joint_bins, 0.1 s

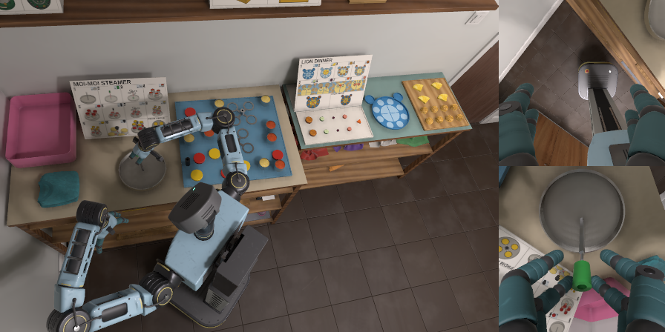R joints 100 49 -90 111 82 -84 -31, 510 -167 199, 33 2 -94, -5 100 0, 43, tips 19 -29 131, 19 30 131, -19 17 130, -19 -17 130. L joints 144 53 -104 119 -48 101 -24, 328 179 348, 0 0 -100, 0 -100 0, 112, tips 19 66 131, 19 -66 131, -19 -66 131, -19 66 131. Torso joints 658. Base. Camera -116 271 1607, 13 -43 -89, -83 -54 14

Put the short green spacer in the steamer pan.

126 128 127 129 126 130 129 98 128 128 128 128 128 128 128 128 128 128 128 128 128 128 128 128 128 128 128 255 128 128 128 128 128 128 128 128 128 128 128 128 128 128 128 128
